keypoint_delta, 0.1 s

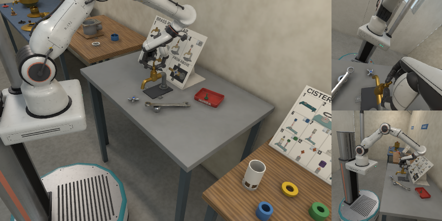R -44 591 1071, -5 100 -2, -100 -5 -8, 4, tips 20 45 155, 26 78 156, 9 64 89, -14 61 80, -31 60 72. Base. Camera 1570, 2 62 78, 100 -4 0

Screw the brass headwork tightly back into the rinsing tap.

R500501498495499503504500507t506512495i501493496m500500501r500500500l501500500 B500500500
